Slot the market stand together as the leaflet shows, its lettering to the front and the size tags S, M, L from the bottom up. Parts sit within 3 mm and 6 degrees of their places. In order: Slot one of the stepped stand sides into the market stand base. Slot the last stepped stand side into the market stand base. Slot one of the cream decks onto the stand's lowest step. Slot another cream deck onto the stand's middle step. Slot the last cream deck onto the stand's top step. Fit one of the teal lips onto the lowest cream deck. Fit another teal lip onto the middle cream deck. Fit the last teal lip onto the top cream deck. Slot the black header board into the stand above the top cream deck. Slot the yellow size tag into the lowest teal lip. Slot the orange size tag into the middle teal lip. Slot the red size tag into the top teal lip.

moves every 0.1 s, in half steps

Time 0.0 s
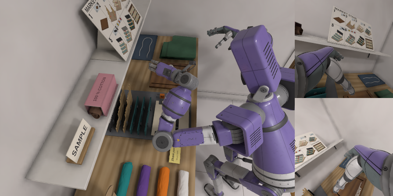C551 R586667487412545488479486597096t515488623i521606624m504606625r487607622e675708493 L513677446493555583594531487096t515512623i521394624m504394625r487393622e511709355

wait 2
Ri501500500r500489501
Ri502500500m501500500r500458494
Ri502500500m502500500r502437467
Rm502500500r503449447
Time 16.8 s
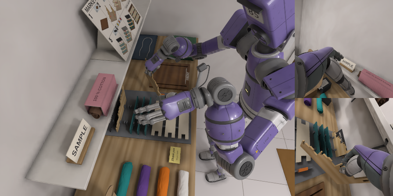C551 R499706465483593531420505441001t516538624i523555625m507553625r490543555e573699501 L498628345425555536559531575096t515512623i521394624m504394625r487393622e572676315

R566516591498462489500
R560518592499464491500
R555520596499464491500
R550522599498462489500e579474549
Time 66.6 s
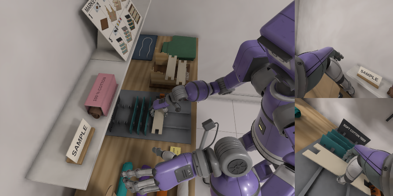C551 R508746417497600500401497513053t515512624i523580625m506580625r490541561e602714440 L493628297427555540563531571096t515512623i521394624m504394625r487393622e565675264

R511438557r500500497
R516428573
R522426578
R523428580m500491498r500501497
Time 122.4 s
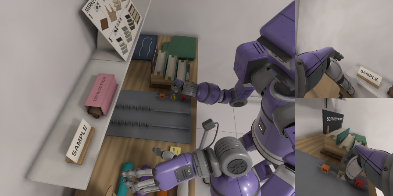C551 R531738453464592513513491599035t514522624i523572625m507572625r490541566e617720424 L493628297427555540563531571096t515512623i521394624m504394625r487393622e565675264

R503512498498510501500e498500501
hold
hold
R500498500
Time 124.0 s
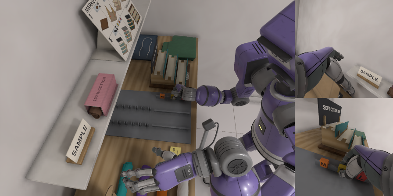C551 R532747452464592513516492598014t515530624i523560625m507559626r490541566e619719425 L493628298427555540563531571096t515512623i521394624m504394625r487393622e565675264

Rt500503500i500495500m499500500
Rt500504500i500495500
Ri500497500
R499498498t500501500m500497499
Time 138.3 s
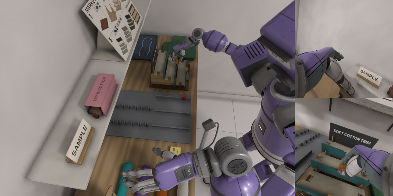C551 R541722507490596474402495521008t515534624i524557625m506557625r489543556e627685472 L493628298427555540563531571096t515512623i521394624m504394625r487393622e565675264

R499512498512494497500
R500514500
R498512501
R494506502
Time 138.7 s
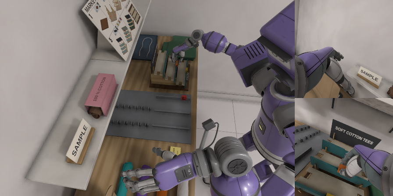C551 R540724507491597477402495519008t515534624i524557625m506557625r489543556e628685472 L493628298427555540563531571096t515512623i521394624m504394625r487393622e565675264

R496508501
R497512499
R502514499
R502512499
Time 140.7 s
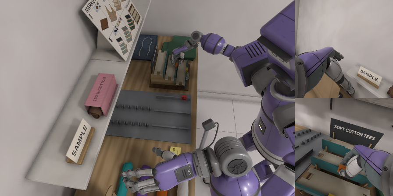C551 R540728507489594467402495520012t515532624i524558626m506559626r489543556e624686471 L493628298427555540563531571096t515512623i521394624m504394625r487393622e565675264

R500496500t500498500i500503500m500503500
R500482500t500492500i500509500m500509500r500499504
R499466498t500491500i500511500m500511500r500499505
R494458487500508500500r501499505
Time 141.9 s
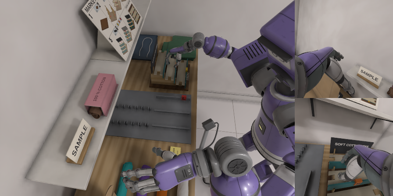C551 R530711486474594477422494562034t515522624i524571626m506571625r490541566e632689467 L493628297427555540563531571096t515512623i521394624m504394625r487393622e565675264

R479502438498538501500
R484512439499540503500e479526485
R490520440499540503500e475530480
R497528440501540502500
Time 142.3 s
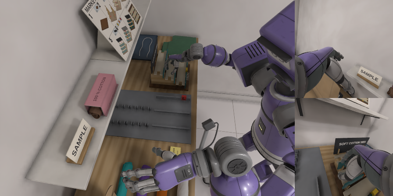C551 R526713474468593485443493582034t515522624i524571626m506571625r490541566e628695464 L493628298427555540563531571096t515512623i521394624m504394625r487393622e565675264

R502532441501540502500
R512542445498540501500
R519546449498538501500
R529550453500538500500
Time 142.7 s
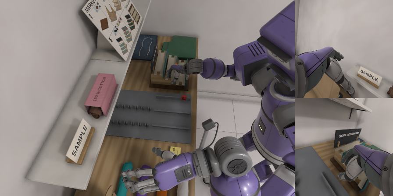C551 R528721462464593495468493595034t515522624i524571626m506571625r490541566e624704455 L493628298427555540563531571096t515512623i521394624m504394625r487393622e565675264

R538552456501538502500
R549554458501538502500e521532441
R557554463500538500500e527526442
R560548471500538500500e531520444
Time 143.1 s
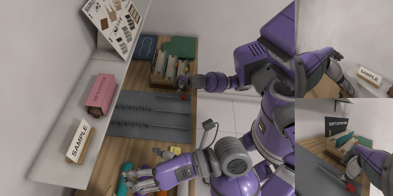C551 R538732454463593505496493600034t515522624i524571626m506571625r490541566e628712442 L493628297427555540563531571096t515512623i521394624m504394625r487393622e565675264

R560544475500534500500e534516447
R550532482500526500500e532510460
R537522488500518500500
R518510495500510500500
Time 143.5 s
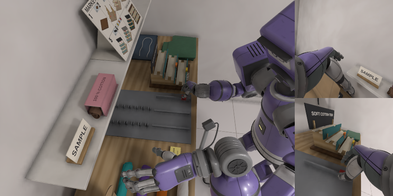C551 R548739450464592513516493598034t515522624i524571626m506571625r490541566e634714434 L493628297427555540563531571096t515512623i521394624m504394625r487393622e565675264

hold
hold
hold
hold
R500516500502500499500t500505500i500494500m500496500
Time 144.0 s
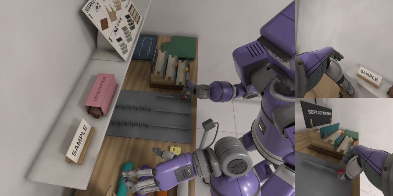C551 R549740450464592513518493598034t515522624i524571626m506571625r490541566e634714433 L493628297427555540563531571096t515512623i521394624m504394625r487393622e565675264

R500532500
R502536499502498499500t500505500i500494500m500496500
R500528500t500505500i500493500m500496500
R501516502t500504500i500494500m500496500
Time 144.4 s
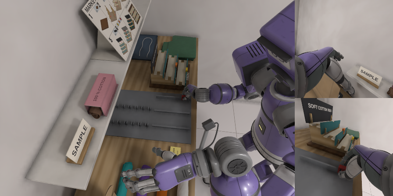C551 R549746450465592514517491598022t515528624i524564626m506567625r490541566e636714432 L493628297427555540563531571096t515512623i521394624m504394625r487393622e565675264

R501508502t500504500i500493499m500496500
Rt500504500i500493499m500496500
Rt500504500i500494500m500496500
Rt500505500i499500500m500496500
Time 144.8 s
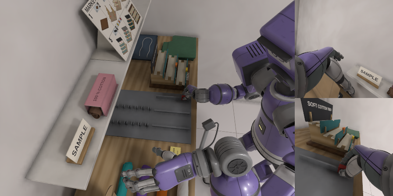C551 R549747450465592514517491598012t515532625i525557626m506561625r490541566e636714432 L493628298427555540563531571096t515512623i521394624m504394625r487393622e565675264

Rt500500499m501496500
Rt500499499m501496500
Rt500502499i500498499m500501500
Rt500509498i500495498m499498498
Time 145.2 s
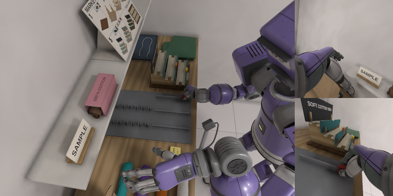C551 R549747450465592514517491598012t515532624i523558626m507559626r490541566e636714432 L493628298427555540563531571096t515512623i521394624m504394625r487393622e565675264

R499498498t501515496i499492497m499495497r500500497
R499482498t502519494i498490497m500492497e495498508
R497466499r500500497e490498511
R488466500500496500500t502517495r500500497
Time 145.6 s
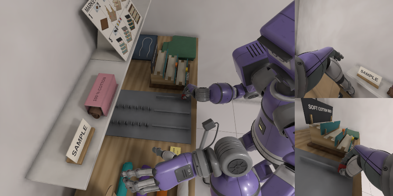C551 R549743450464592514517491598008t515535624i524558626m507559625r490541563e635714433 L493628298427555540563531571096t515512623i521394624m504394625r487393622e565675264

R474474500500488500500i498490496
R450472499502478499500r500500497
R431468500501470497500
R424460504499464498500t502517494r500501497e444492546
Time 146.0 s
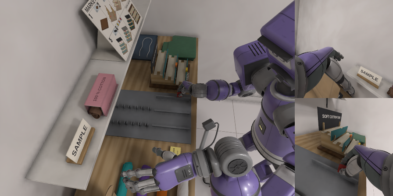C551 R539737449464593509502491600008t515535624i524557625m507558625r490541559e627714437 L493628297427555540563531571096t515512623i521394624m504394625r487393622e565675264

R424452509499462498500e447484554
R430444514500460500500e451478556
R437438520500460500500r500501498e458472556
R448436529501460497500
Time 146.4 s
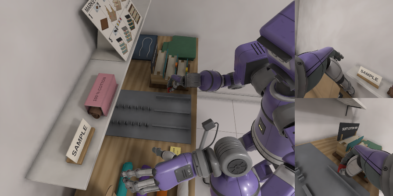C551 R524726452464593499474491596008t515535624i524557625m507558625r490542557e617710449 L493628298427555540563531571096t515512623i521394624m504394625r487393622e565676264

R456432538501460497500
R471432550499460498500
R483436559499462498500
R494442568499462498500
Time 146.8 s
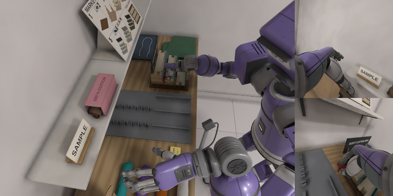C551 R518712461467594489448492585008t515535624i524557625m507558625r490542556e614700461 L493628298427555540563531571096t515512623i521394624m504394625r487393622e565675264

R502450577499460498500
R510464582500462500500
R513476587500462500500
R514488588501462497500
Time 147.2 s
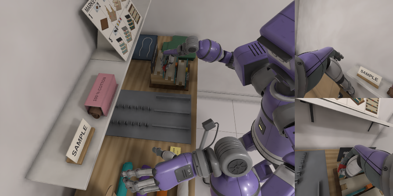C551 R519704478473594480426493567008t515535624i524557625m507558625r490542556e620692468 L493628297427555540563531571096t515512623i521394624m504394625r487393622e565675264

R514498591501460497500
R511512591502460499500
R509520587502462499500
R506528582501462497500
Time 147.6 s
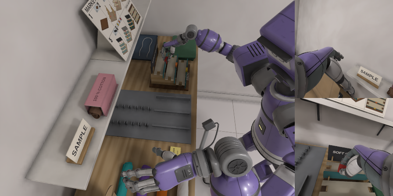C551 R522706497481595474410494543008t515535624i524557625m507558625r490542556e619685473 L493628298427555540563531571096t515512623i521394624m504394625r487393622e565675264

R502532570501466497500
R500530555502472499500
R500522536502482499500
R500512519500490500500t503518494r500501500
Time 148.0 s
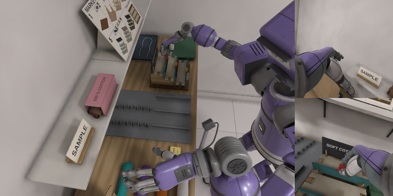C551 R522711509488595470403495524008t515535624i524557625m507558625r490542556e611679477 L493628298427555540563531571096t515512623i521394624m504394625r487393622e565675264

hold
hold
hold
hold
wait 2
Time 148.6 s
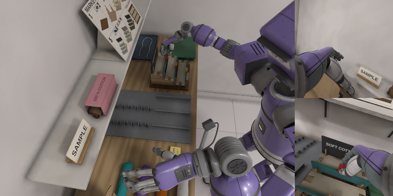C551 R522712509488595470403495523008t515535624i524557625m507558625r490543556e611679477 L493628298427555540563531571096t515512623i521394624m504394625r487393622e565675264

R500504500507500493500
R497510499514500489500
R497512499511500491500
R500514500
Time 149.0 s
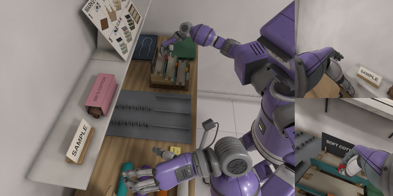C551 R522713510493597476403499522008t515535624i524557625m507558625r490543556e611677478 L493628297427555540563531571096t515512623i521394624m504394625r487393622e565675264

R498510501
R496508501
R496508501
R498512501
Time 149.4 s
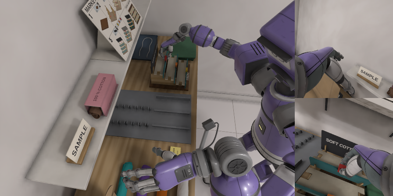C551 R522715510494597476403499523008t515535624i524557625m507558625r490543556e610678477 L493628298427555540563531571096t515512623i521394624m504394625r487393622e565675264

R500514500
R501512497
R499508496
R499504496498500501500
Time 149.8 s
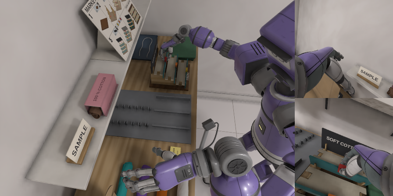C551 R522718509493597476403499523008t515535624i524557625m507558625r490543556e610679477 L493628298427555540563531571096t515512623i521394624m504394625r487393622e565675264

R500504500489500502500
R502504503479500504500
R501504504483500504500
R499504503
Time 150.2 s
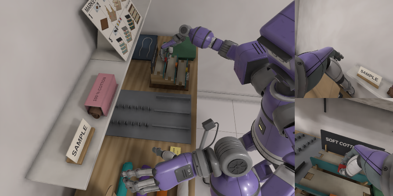C551 R522719509491594467403499523008t515535624i524557625m507558625r490543556e608679477 L493628298427555540563531571096t515512623i521394624m504394625r487393622e565675264

R501502502
hold
hold
hold
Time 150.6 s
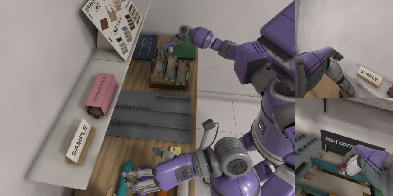C551 R522719509491594466403499523008t515535624i524557625m507558625r490543556e608679477 L493628297427555540563531571096t515512623i521394624m504394625r487393622e565675264

Rt502509497i499495498m499496498
R500498500t499500500i500499500m500499500
Rt500499500i500501500m500501500
Rt500499500i500502500m500502500
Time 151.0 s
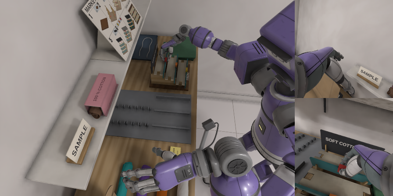C551 R522719510491594466403499523011t515533625i524558626m507559625r490543556e608679477 L493628297427555540563531571096t515512623i521394624m504394625r487393622e565675264

Rt500499500i500502500m500503500
R500498500t500498500i500503500m500503500
R501484502t500492500i500508500m500508500r500498504
R507466503t500487500i500513500m500512500r500499505
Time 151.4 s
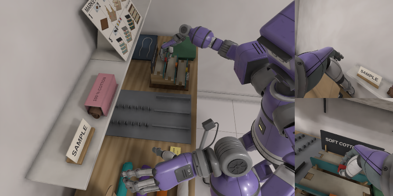C551 R522718510491594466403499523018t515530625i524563626m507564625r490543557e608679477 L493628298427555540563531571096t515512623i521394624m504394625r487393622e565675264

R526450511t500484500i500517500m500516500r500499505
R549446521r500499505
R566440529r500499505
R573440531r500499504
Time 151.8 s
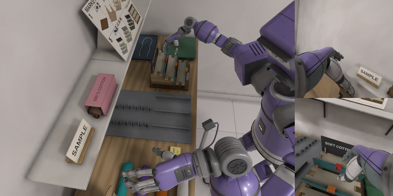C551 R531706513491594467403499523049t515515625i524579626m507579625r490541564e613676478 L493628298427555540563531571096t515512623i521394624m504394625r487393622e565675264

R571442532
R567448530
R553458523
R534474516
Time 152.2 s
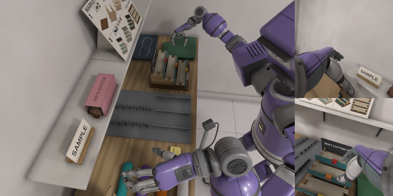C551 R544695519491594467403498523051t515514625i524579626m507580625r490541566e618674479 L493628297427555540563531571096t515512623i521394624m504394625r487393622e565675264

R517486508
hold
hold
hold
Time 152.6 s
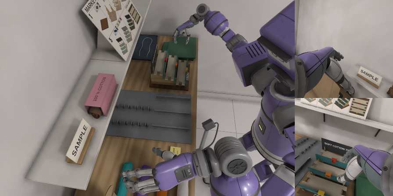C551 R547694520491594467403499523051t515514625i524579626m507580625r490541566e618673479 L493628297427555540563531571096t515512623i521394624m504394625r487393622e565675264

hold
hold
hold
hold
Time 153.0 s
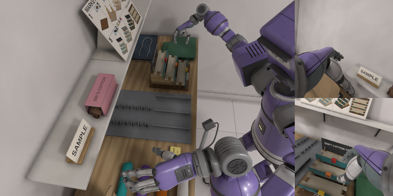C551 R547694520491594467403499523051t515514625i524579626m507580625r490541566e618673479 L493628298427555540563531571096t515512623i521394624m504394625r487393622e565675264

hold
hold
hold
hold
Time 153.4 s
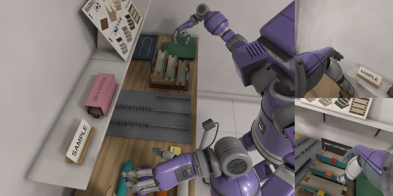C551 R547694520491594467403499523051t515514625i524579626m507580625r490541566e618673479 L493628298427555540563531571096t515512623i521394624m504394625r487393622e565675264

done
